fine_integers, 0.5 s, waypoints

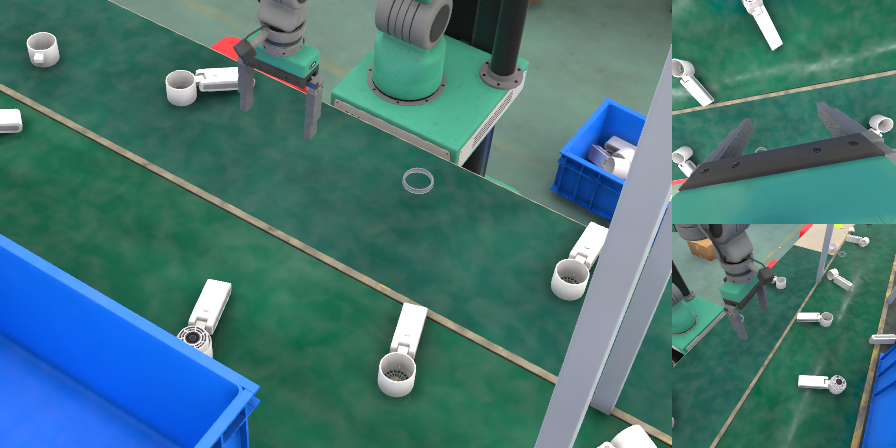R 521 5 280, 8 0 -100, 5 -100 0, 110. Camera 1594 757 1556, -56 -33 -76, -54 84 3
52146,475,28041,31375,727,1202,11000

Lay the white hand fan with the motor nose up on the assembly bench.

62603,1547,21608,30872,2712,4763,10700
